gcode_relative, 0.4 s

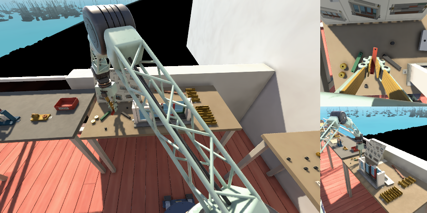R 809 540 69, 1 0 -100, -18 -98 -1, 15. Base. Camera 62 205 783, 72 -5 -69, -7 -100 0

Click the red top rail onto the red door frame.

G91 G1 X-4.5 Y-30.3 Z85.6 A0.2 B0.0 C-5.9 S0.0
